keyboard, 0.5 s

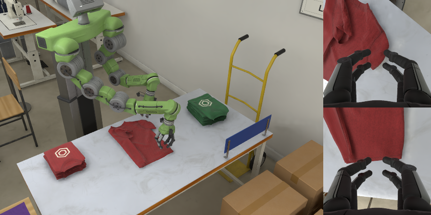R 3 1237 1407, -19 97 -11, 88 22 42, 24, tips 18 -20 146, 18 21 146, -18 20 146, -18 -21 146. L -109 1233 1712, -19 97 -11, 32 17 93, 28, tips 19 22 146, 18 -22 147, -18 -23 147, -18 22 147. Base. Camera 1322, 0 57 82, 100 1 0

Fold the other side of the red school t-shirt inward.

R> d2 w1 L> d2 f1 w1 x1
